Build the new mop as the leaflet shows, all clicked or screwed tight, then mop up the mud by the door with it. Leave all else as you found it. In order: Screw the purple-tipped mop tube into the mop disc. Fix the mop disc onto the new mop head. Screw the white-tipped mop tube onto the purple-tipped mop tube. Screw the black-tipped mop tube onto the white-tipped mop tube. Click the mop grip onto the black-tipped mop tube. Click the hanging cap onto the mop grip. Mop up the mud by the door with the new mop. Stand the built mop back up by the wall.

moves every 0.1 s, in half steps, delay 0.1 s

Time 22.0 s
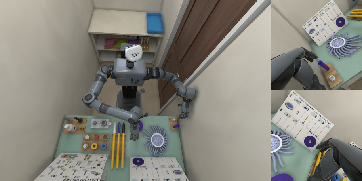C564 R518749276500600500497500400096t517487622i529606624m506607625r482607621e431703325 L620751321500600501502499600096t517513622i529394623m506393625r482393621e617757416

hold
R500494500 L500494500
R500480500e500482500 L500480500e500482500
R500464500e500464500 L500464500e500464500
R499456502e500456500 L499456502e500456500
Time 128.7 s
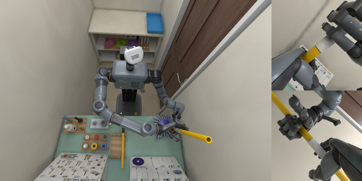C564 R584679262579500438562500579045t516516624i526577624m506578625r485578621e453694308 L571711266419521446443491582029t517510623i523467576m506460565r487465562e589770369

Ri500500501 Li500498496m500496497r500496497
Li500498496r500496497
Li500497496
Ri500498500 Li500497496m500498497
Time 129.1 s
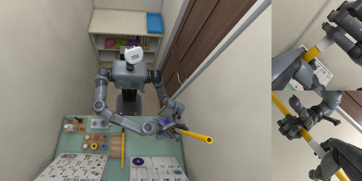C564 R584679262579500438562500579045t516516624i526578625m506578625r485578621e453694308 L571711266419521446443490582031t517510623i524464570m506459565r487463560e589770369

Li500497497m500499498r500496497
hold
hold
R498498499 L499498498
L497496497498502499500
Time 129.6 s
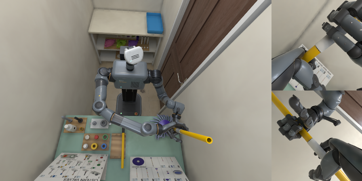C564 R583679262579500438562500579045t516516624i526578625m506578625r485578621e453694308 L571711266419521446443490582033t517509623i524461567m506459564r487463560e589770369

R496496501 L493494496496502501500
R491496501 L490492493494500500500
R489494503i500501500 L486490491494500500500
R487492502 L482490490493500502500
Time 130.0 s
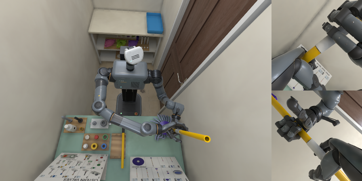C564 R582678262579500438562500579045t516516624i526577625m506578625r485578621e451693308 L569710264418518445444492582033t517509623i524461567m506459565r487462560e587771368

R486492504 L481490488493500504500
R486496504 L479490485493500504500
R484498504 L479490485491500503500
R484500504 L479494485491500503500
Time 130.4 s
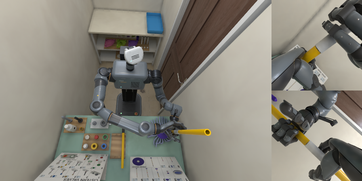C564 R580677262579500438562500579045t516516624i526578625m506578625r485578621e449693308 L566708261418512445444494582033t517509623i524461567m506459565r487462560e584772366

R486504504 L479498485493500504500
R486506504 L479500487493500504500
R486506504 L483500488493500504500
R488506505 L484502491493500502500
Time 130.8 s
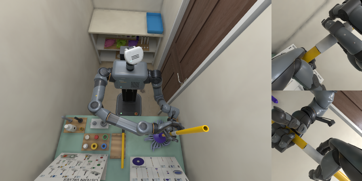C564 R577678263579500438562500579045t516516624i526578625m506578625r485578621e446693308 L561708258417505444444498583033t517509623i524461567m506459565r487462560e580773365

R491504503 L486500491495500503500
R493502504 L488500492495500503500
R493502502 L493498496
L496498499
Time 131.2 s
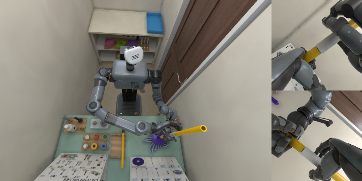C564 R575679263579500438562500579045t516516624i526578625m506578625r485578621e443694308 L559708256417500444444500583033t517509623i524461567m506459565r487462560e576774365

L496498499
hold
L499498502
hold
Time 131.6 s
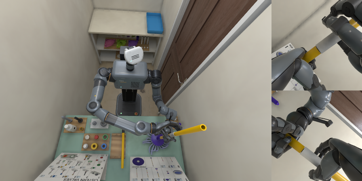C564 R575679263579500438562500579045t516516624i526578625m506578625r485578621e443694308 L559708256417500444444500583033t517509623i524461567m506459565r487462560e575774365

hold
hold
R499498504
L498496501
hold
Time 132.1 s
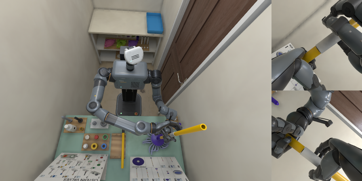C564 R575679264579500438562500579045t516516624i526578625m506578625r485578621e443694308 L559708256417500444444500583033t517509623i524461567m506459565r487462560e576774365

hold
R498500501
L499498502
R498500499
R492502491 L506502502
R484506483 L510506501
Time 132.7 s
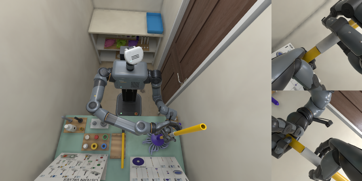C564 R574679263579500438562500579045t516516624i526578625m506578625r485578621e443695308 L559708256417500444444500583033t517509623i524461567m506459565r487462560e576774365

R480506475 L513510500
R483506474 L513508500
R494504471 L508506500
R505502462i500496500 L510506501500500500500
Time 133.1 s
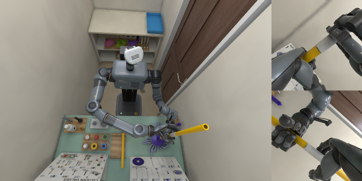C564 R571681259579500439561500579048t516516624i527582625m506579625r484580621e443696308 L560709256417500444444500583033t517509623i524461567m506459565r487462560e577774366

R516502461i499494500r500497500
R524502461i499491500
R530502465i499488500
R530502470i499488500
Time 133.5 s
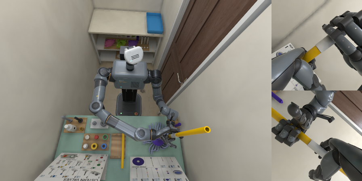C564 R576681254579500439561500579048t516516624i527584625m506578625r485577621e451695308 L561709256416500446446500584033t517509623i524461567m506458565r487462561e578774366

R532500470i499488499
R535500473r500501500
R536500484i499491499
R530500499
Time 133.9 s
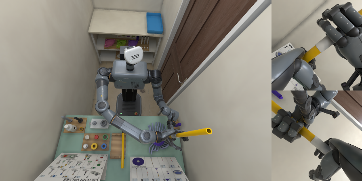C564 R584681251579501439561500579043t516516624i526574624m506578625r485578621e461695309 L561709255415500447447500585033t517509623i524461567m506458565r487462561e579774366

R506500523i500498501
R484500539i500501501
R482498532i500504501
Ri501506500
